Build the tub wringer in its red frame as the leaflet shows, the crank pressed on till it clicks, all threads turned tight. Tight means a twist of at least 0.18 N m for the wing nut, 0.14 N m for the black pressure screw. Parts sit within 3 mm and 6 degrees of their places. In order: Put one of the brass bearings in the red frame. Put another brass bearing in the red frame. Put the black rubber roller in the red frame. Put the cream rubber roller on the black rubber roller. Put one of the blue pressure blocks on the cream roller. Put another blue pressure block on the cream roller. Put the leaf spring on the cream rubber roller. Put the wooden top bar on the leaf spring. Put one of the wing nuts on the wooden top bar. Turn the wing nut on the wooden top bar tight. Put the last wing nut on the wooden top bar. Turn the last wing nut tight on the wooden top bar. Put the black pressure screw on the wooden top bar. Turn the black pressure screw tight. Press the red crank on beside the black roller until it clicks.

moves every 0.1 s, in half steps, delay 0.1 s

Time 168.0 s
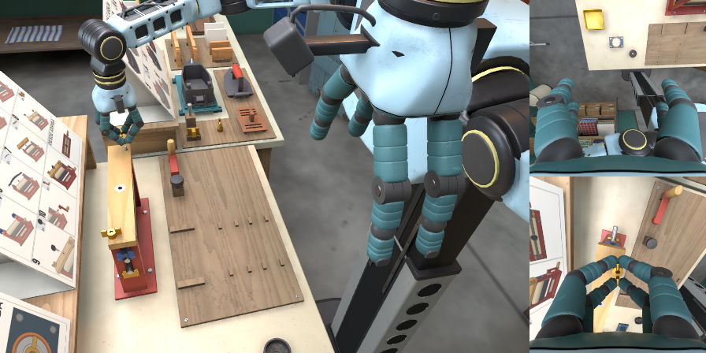C544 R432649435500600501587500549000t519493630i519508630m481508631r481492631e490582483 L526554311500600500477500597112t519566631i519434631m481434631r481566631e579537270

hold
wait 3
R504500501
hold
hold
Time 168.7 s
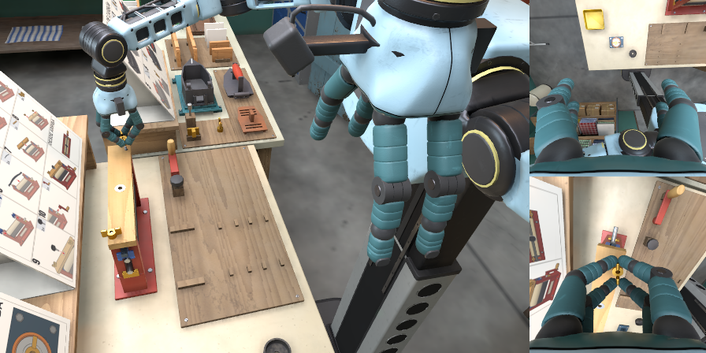C544 R432650435499600501587500549000t519493630i519508630m481508631r481492631e490582483 L526554311500600500477500597112t519566631i519434631m481434631r481566631e579537270

hold
R503504502
R502508504498500499500
R502516504
R502518501
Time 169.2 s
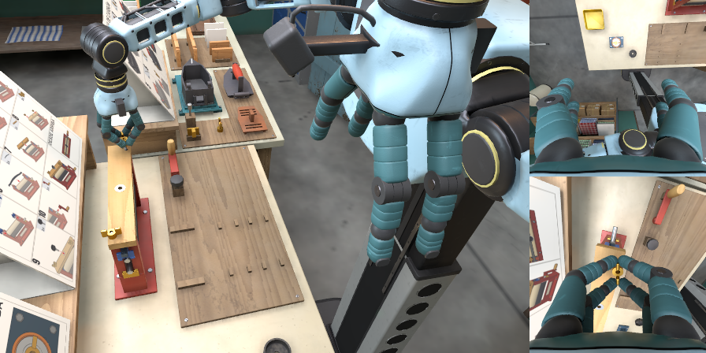C544 R432651435500600500587500549000t519493630i519508630m481508631r481492631e490583483 L526554311500600500477500597112t519566631i519434631m481434631r481566631e579537270

R502518501
R502514501
hold
hold
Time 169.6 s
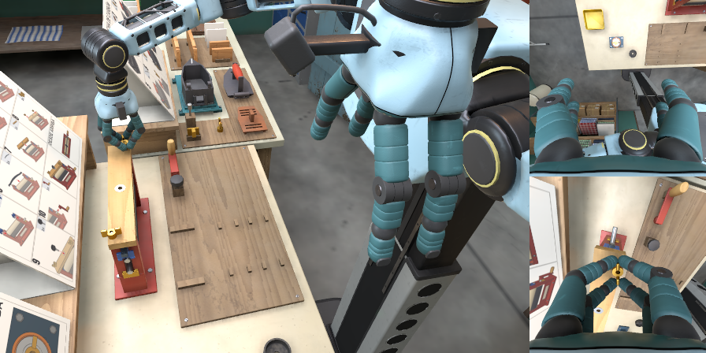C544 R432653435500600500587500549000t519493630i519508630m481508631r481492631e490583482 L527554311500600500477500597112t519566631i519434631m481434631r481566631e579536270

hold
R503500502
hold
hold
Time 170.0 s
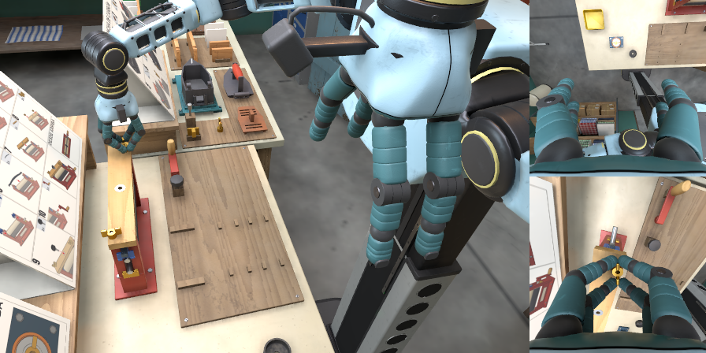C544 R432654435500600500587500549000t519492630i519508630m481508631r481492631e490584482 L526554311500600500477500597112t519566631i519434631m481434631r481566631e579537270

hold
R503500502500510500500
R503500502500526500500t500509496
R503500502500552500500
R503500502502578501500
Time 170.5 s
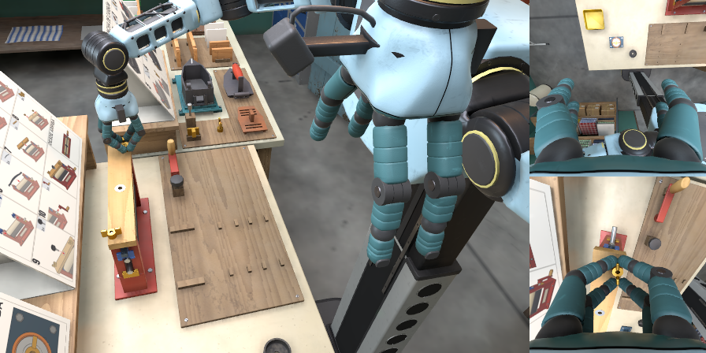C544 R432654435500600499590500544000t519492630i519508630m481508631r481492631e491584482 L526554311500600500477500597112t519566631i519434631m481434631r481566631e579537270

R503500502502606501500i500485492m500482491r500518491
R503500502502626501500
R503500502500638500500e500504497
R505500504500642500500
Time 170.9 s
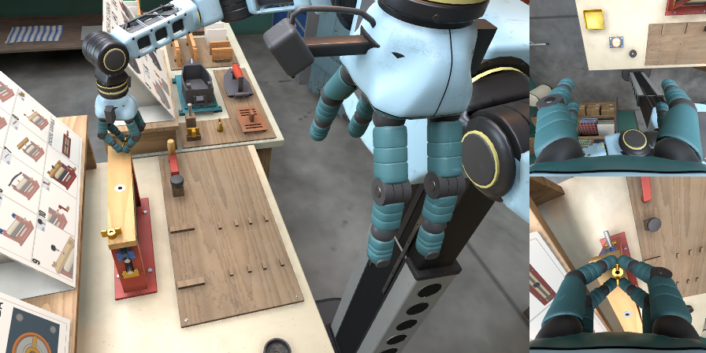C544 R432654435500600500599500488000t519492630i519508630m481508631r481492631e491585482 L526554311500600500477500597112t519566631i519434631m481434631r481566631e579537270

R505500504501644498500
R505500504501644498500
R505500504501642498500
R506500502501642498500
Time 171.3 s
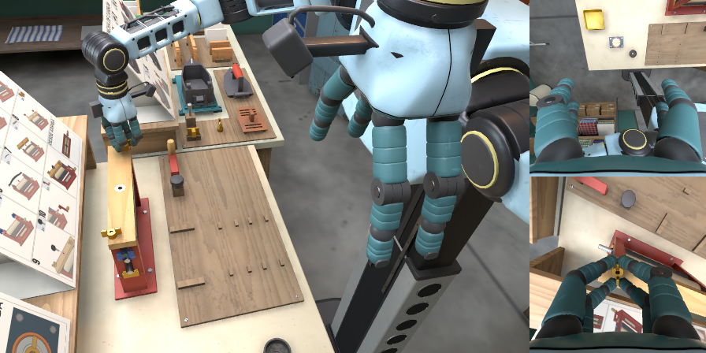C544 R432654435500600500555500417000t519492630i519508630m481508631r481492631e491587482 L526554311500600500477500597112t519566631i519434631m481434631r481566631e579537270

R504500501500642500500
R506500502500644500500e501508496
R506500502500644500500
R504500501498644499500
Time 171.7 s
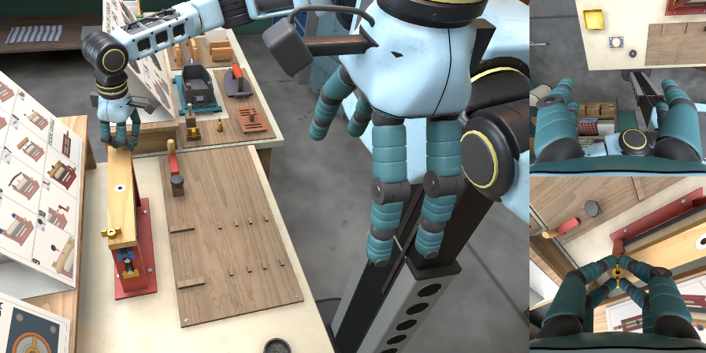C544 R432654435500600500473500404000t519492630i519508630m481508631r481492631e492589481 L526554311500600500477500597112t519566631i519434631m481434631r481566631e579537270

R504500501498642499500
R504500501498642499500
R504500501498642499500
R504500501500644500500e504510495
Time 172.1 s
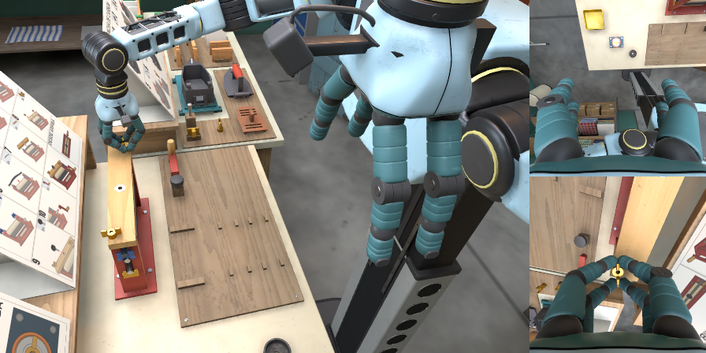C544 R432654435500600500409500459000t519492630i519508630m481508631r481493631e493591481 L526554311500600500477500597112t519566631i519434631m481434631r481566631e579537270

R504498501500644500500
R504498501500644500500
R503500500499642502500
R503500500499642502500
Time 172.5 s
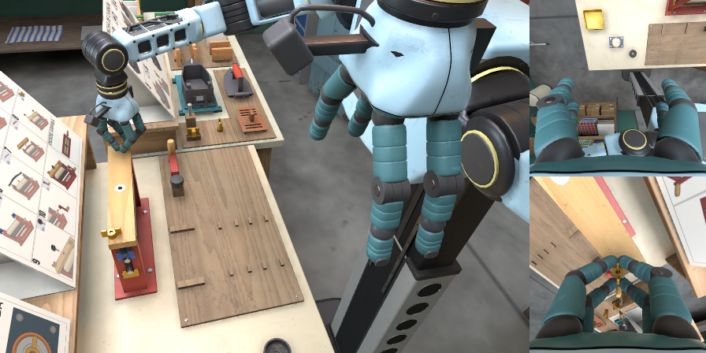C544 R432654435500600500410500543000t519492630i519508630m481508631r481493631e494593480 L526554311500600500477500597112t519566631i519434631m481434631r481566631e579537270

R503498500499642502500e505514494
R502500501499644502500
R502498501499644502500
R502498501500640500500
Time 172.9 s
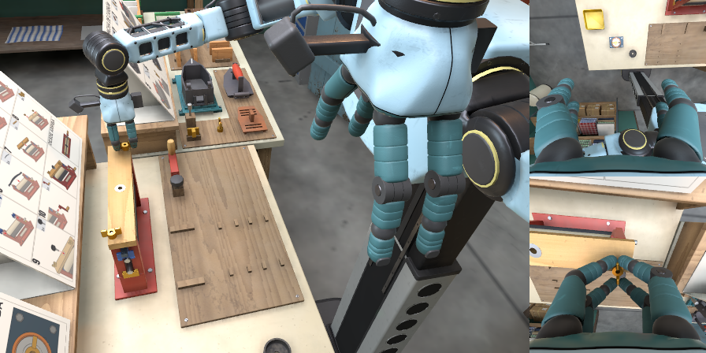C544 R432654435500600500474500597000t519492630i519508630m481508631r481493631e495596479 L526554311500600500477500597112t519566631i519434631m481434631r481566631e579537270

R503500502500624500500
R503500502502606501500e503510492
R502498501500592503500e507522483
R498496499500582503500e525566442
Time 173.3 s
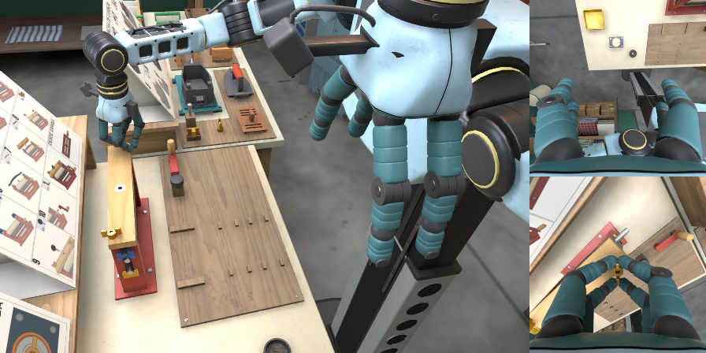C544 R432654435500600500555500583000t519492630i519508630m481508631r481493631e496599477 L526554311500600500477500597112t519566631i519434631m481434631r481566631e579537270

R500496500500576503500e543600395
R500498503500574503500e548600361
R503498502500574500500e543572348
R505500504501556498500e527538379
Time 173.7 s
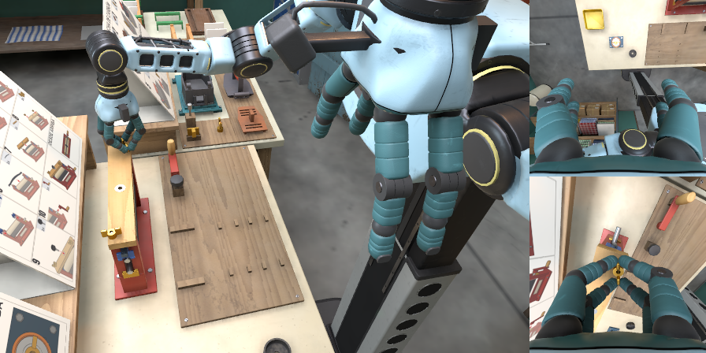C544 R431654435498600499584502555000t519493630i519509630m481509631r481493631e502612464 L527554312500600500477500597112t519566631i519434631m481434631r481566631e579536270

R505500504504532498500
R505500504m500480489r500516491
Rt499508497m500481490
hold
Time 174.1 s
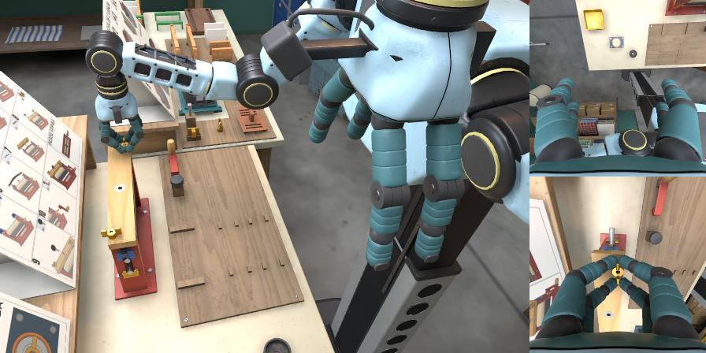C544 R432654435500600500595500531000t519492630i519508630m481508631r481493631e505617448 L526555311500600500477500597112t519566631i519434631m481434631r481566631e579537270

Ri500486493m500483491r500516492
R503500502500498500500t500504499i500494498m500493497r500508497
Rt501500500i500501500m500501500r500499500e499500492
R503500502500492500500t501498500i500503500m500503500r500498500
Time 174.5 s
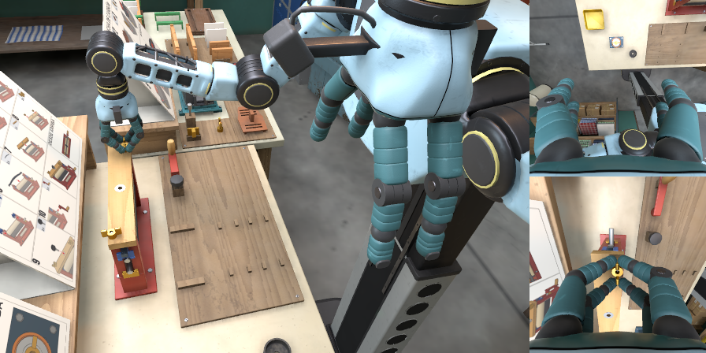C544 R432654435500600501595500532001t518491631i519508630m481508631r481491631e505617448 L526554311500600500477500597112t519566631i519434631m481434631r481566631e579537270

R503500502500488500500t500496499i500505500m500505500r500496500e499500487
R503500502500472500500t500489499i500512500m500513500r500488499
R502500501500454500500t500487500i500510501m500511500r500487499
R500498503500424500500t500492500
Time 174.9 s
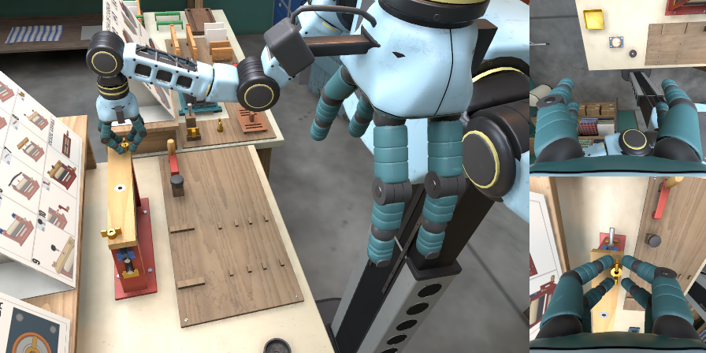C544 R432654435500600501591500541015t519484630i519515630m481515631r481484631e506617447 L526554311500600500477500597112t519566631i519434631m481434631r481566631e579537270

R500498500500392500500t500497501r500496500e489492542
R502498501500370500500i500502500r500501500
R502500501497362500500
R502498504497360500500
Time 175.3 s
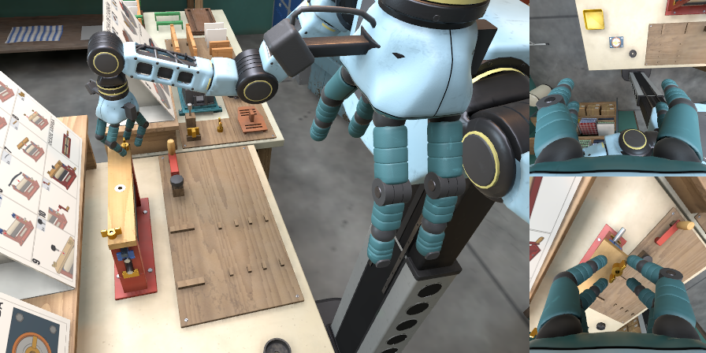C544 R432654435499600501548499588025t519479631i519520631m481521631r481478631e505617453 L526554311500600500477500597112t519566631i519434631m481434631r481566631e579537270

R502498504497358500500e486480549
R503498502498358499500
R502500501498358499500
R502500501498360499500
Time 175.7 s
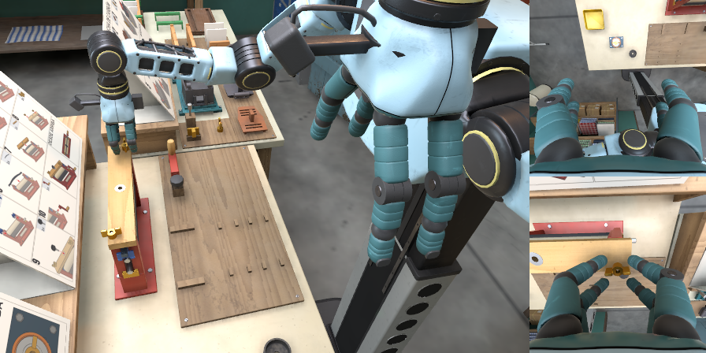C544 R432654435500600500454500589026t519479631i519521631m481521631r481479631e502613463 L526554311500600500477500597112t519566631i519434631m481434631r481566631e579537270

R502498501498360499500
R502498501498358499500
R502498501498358499500
R500498503497358500500
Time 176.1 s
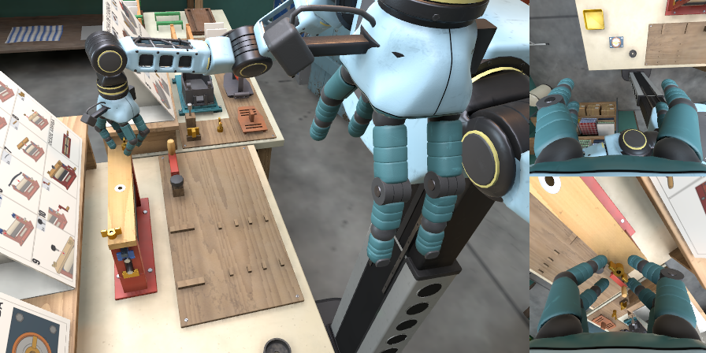C544 R432654435500600500403500523026t519479631i519521631m481521631r481479631e500609469 L526554311500600500477500597112t519566631i519434631m481434631r481566631e579537270

R503500502498360499500
R502498501498358499500
R503500502500358500500
R502498501500358500500
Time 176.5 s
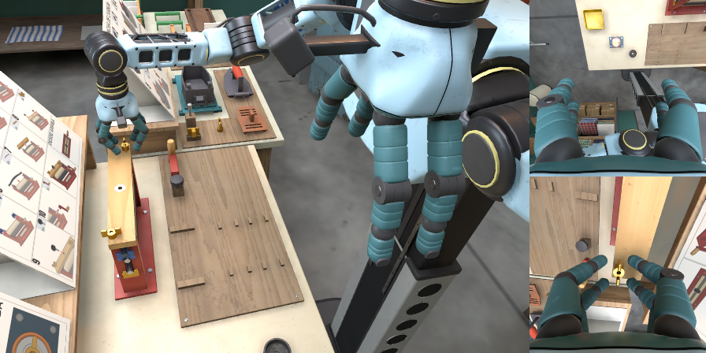C544 R432654435500600500419500441026t519479631i519521631m481521631r481479631e498605473 L526554311500600500477500597112t519566631i519434631m481434631r481566631e579537270

R503498502500360500500
R502498501498360499500
R502498501498358499500
R502498501500358500500
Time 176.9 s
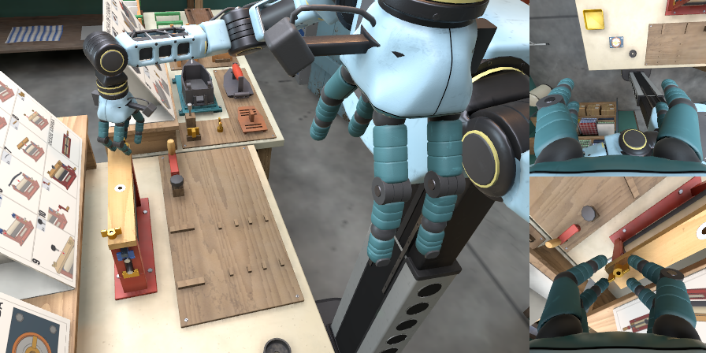C544 R432654435501600500492500400026t519479631i519521631m481521631r481479631e497601476 L526554311500600500477500597112t519566631i519434631m481434631r481566631e579537270

R502498501500358500500
R502498501500358500500
R502500501500358500500
R502498501500360500500
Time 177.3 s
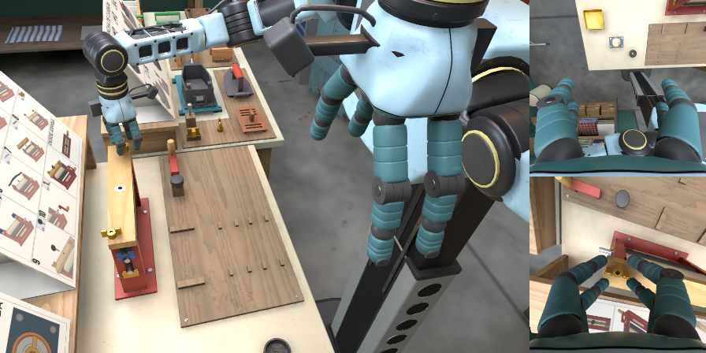C544 R432654435500600501562500422026t519479631i519521631m481521631r481479631e496598477 L526554311500600500477500597112t519566631i519434631m481434631r481566631e579537270

R503498500500360500500
R502498501500358500500
R504500501500360500500
R502498501500392500500
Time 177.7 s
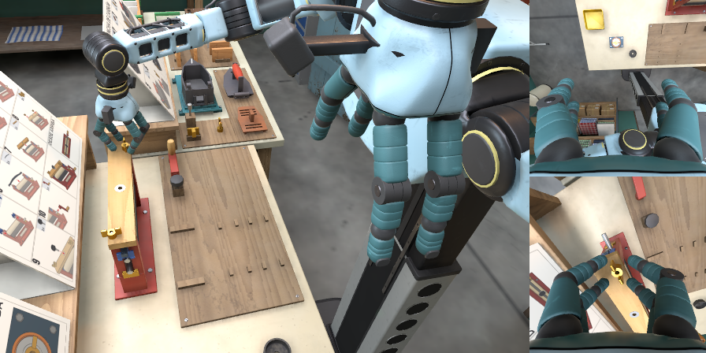C544 R432654435500600501600500507026t519479631i519521631m481521631r481479631e494595479 L526554311500600500477500597112t519566631i519434631m481434631r481566631e579537270

R503498502500440500500
R502498501
hold
hold
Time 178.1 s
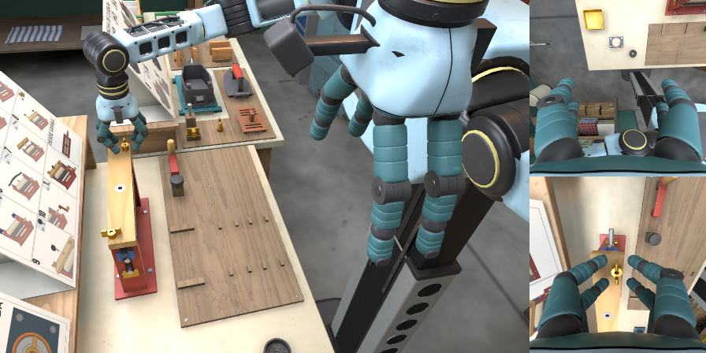C544 R432654435500600501594500533026t519479631i519521631m481521631r481479631e494594480 L526554311500600500477500597112t519566631i519434631m481434631r481566631e579537270

R502498501500502500500t500503500i500498500m500498500r500501500
R502498501500506500500t500505500i500496500m500496500r500504500
Rt500505500
R503500500500506500500t500505500i500496500m500496500
R503500500500508500500t500505500i500496500m500496500r500504500
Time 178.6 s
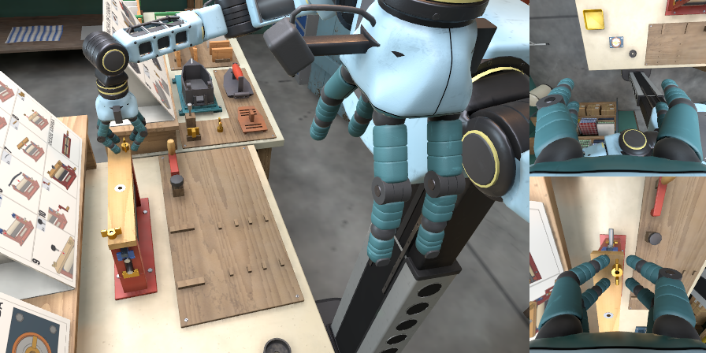C544 R432654435500600501595500531019t519483631i519518631m481518631r481482631e494594480 L526554311500600500477500597112t519566631i519434631m481434631r481566631e579537270

R502500501500516500500t500505500i500496500m500496500
R502498501499532502500t500505500i500496500m500496500r500504500
R503498502499552502500t500505500i500496500m500496500r500504500
R503498502500586500500t500501499i500496500m500496500
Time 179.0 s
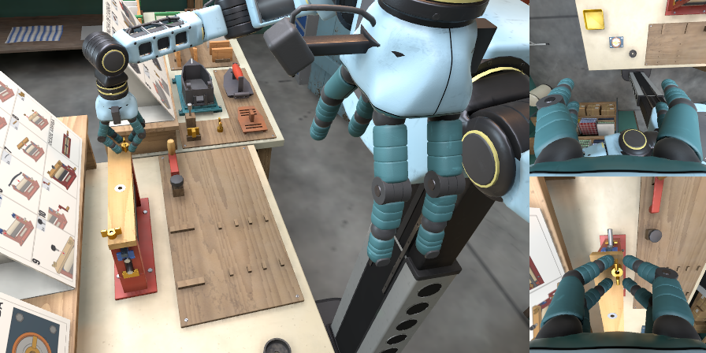C544 R432654435500600501598500522010t519488631i519514631m481514631r481485631e494594479 L526554311500600500477500597112t519566631i519434631m481434631r481566631e579537270

R503500502500614500500t500500499i500496500m500496500r500504500
R504500501500632500500i500496500m500496500r500504500
R503500500500638500500i500496500m500501500e503512490
R503500500500642500500i500496500r500504501
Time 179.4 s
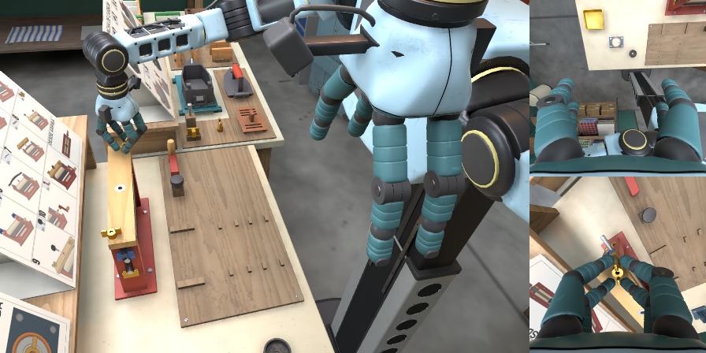C544 R432654435500600501592501462006t519488631i519510631m481511631r481489631e495596479 L526554311500600500477500597112t519566631i519434631m481434631r481566631e579537270

R502500501500642500500i500501500m500501500r500504501
R502500501500642500500r500504500
R502500501500640500500t500502499i500497499m500495498r500503498
R502500501500642500500t500507497i500489495m500488495r500508495
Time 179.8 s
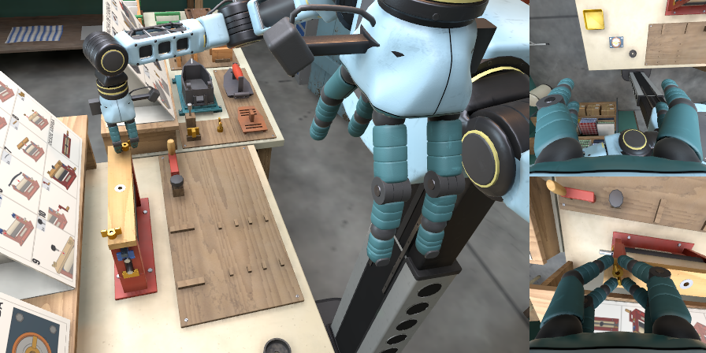C544 R432654435500600500521500402005t519487631i519509631m481513632r481494631e496600476 L526554311500600500477500597112t519566631i519434631m481434631r481566631e579537270

R502500501500642500500t500511495i500483492m500481491r500514492
R502498501500642500500t500511495i500484492m500480491r500515492
R503498502500640500500i500486493
R502498504500640500500
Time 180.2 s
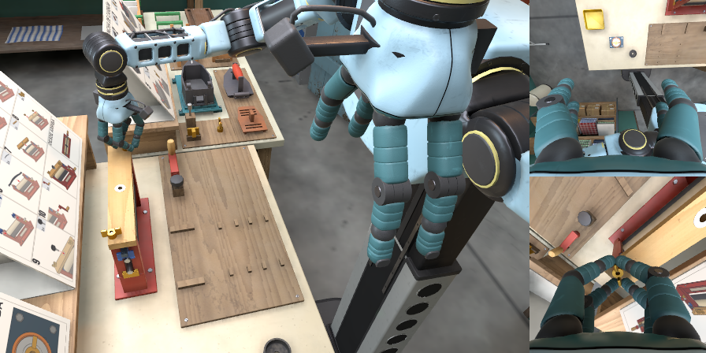C544 R432655434501600500440500420000t519490630i519504629m481511631r481495630e498604473 L526554311500600500477500597112t519566631i519434631m481434631r481566631e579537270

R502498504500642500500t499509496
R502498504500642500500
R504498505502642501500
R504498505502642501500
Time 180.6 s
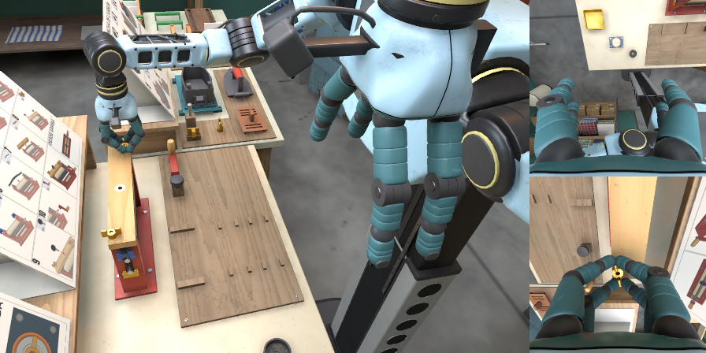C544 R432655434501600499401501483000t519490630i519504630m481511631r481495630e499607471 L526554311500600500477500597112t519566631i519434631m481434631r481566631e579537270

R505498504502642501500e511520476
R505498504500640500500
R505498504500640500500
R505498504500640500500
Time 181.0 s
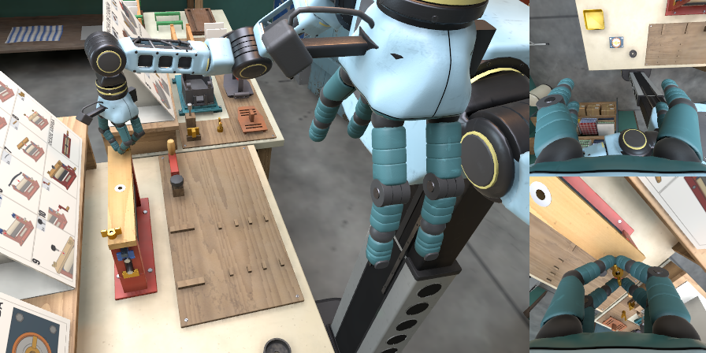C544 R431655434500600499423500563000t519490630i519504630m481511631r481495630e501611466 L526554311500600500477500597112t519566631i519434631m481434631r481566631e579537270

R508498503502642501500
R506498502502642501500
R506498502500642500500
R507498500500640500500e508514456
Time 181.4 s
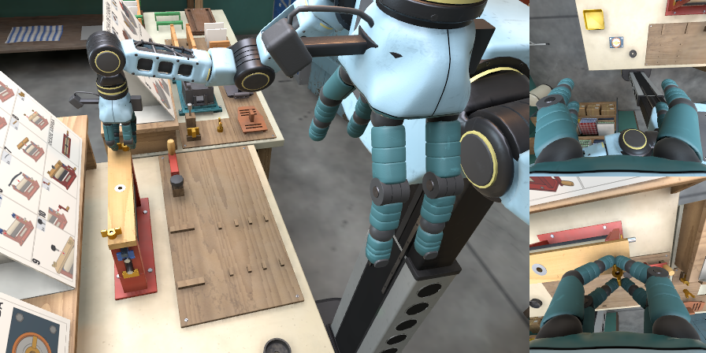C544 R431655435499600500498500600000t519489630i519504629m481511631r481495630e503615460 L526554311500600500477500597112t519566631i519434631m481434631r481566631e579537270

R507498500500640500500
R506498499503640500500
R506498499503632500500e507506436
R506498499502594501500
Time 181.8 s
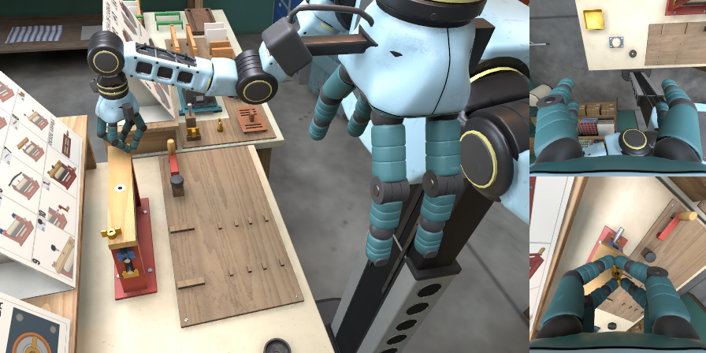C544 R432655435500600500581500559000t519489630i519503629m481511631r481495630e505617449 L526554311500600500477500597112t519566631i519434631m481434631r481566631e579537270

R506498499500548500500
Ri500489494m500482491r500513493
hold
hold
